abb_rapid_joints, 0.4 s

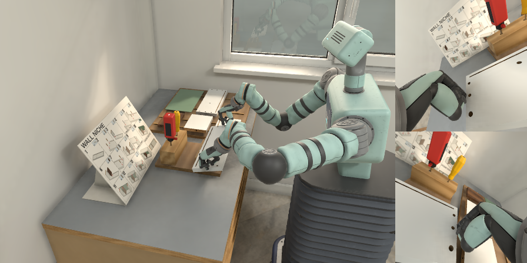R joints 42 12 -13 112 60 -145 104, 524 -141 138, 0 14 -99, 94 -35 -5, 0, tips 18 37 67, 15 39 104, 5 37 63. L joints 83 66 -79 116 77 -88 126, 525 188 138, 0 -13 -99, -94 -34 4, 0, tips 18 -37 68, 14 -42 105, 5 -36 62. Torso joints 237. Base. Camera 301 1152 912, 22 -82 -52, -97 -25 -2
T_ROB_R: MoveAbsJ [41.8,12.3,-13.2,112.5,59.5,-144.7,104.1], vmax, fine, tool0;
T_ROB_R: g_MoveTo 0.0;
T_ROB_R: Set_thumb [17.9,37.1,67.4];
T_ROB_R: Set_index [14.6,39.1,104.2];
T_ROB_R: Set_middle [5.1,36.8,62.7];
T_ROB_L: MoveAbsJ [83.0,65.8,-79.0,116.4,77.4,-87.9,125.7], vmax, fine, tool0;
T_ROB_L: g_MoveTo 0.0;
T_ROB_L: Set_thumb [18.0,-36.9,67.7];
T_ROB_L: Set_index [14.0,-41.6,105.0];
T_ROB_L: Set_middle [5.2,-36.4,62.3];
Set_torso [236.6];
Set_base [0.0,0.0,0.0];

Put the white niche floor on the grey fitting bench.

T_ROB_R: MoveAbsJ [41.9,12.0,-13.4,112.4,59.6,-144.6,104.3], vmax, fine, tool0;
T_ROB_R: Set_thumb [17.8,37.2,67.4];
T_ROB_R: Set_index [16.8,29.7,100.4];
T_ROB_R: Set_middle [5.0,36.6,63.2];
T_ROB_L: MoveAbsJ [83.1,65.6,-78.9,116.5,77.6,-87.9,125.9], vmax, fine, tool0;
T_ROB_L: Set_thumb [17.8,-37.7,67.6];
T_ROB_L: Set_index [16.0,-30.8,101.0];
T_ROB_L: Set_middle [5.0,-36.2,62.9];
Set_base [-0.3,5.3,0.0];
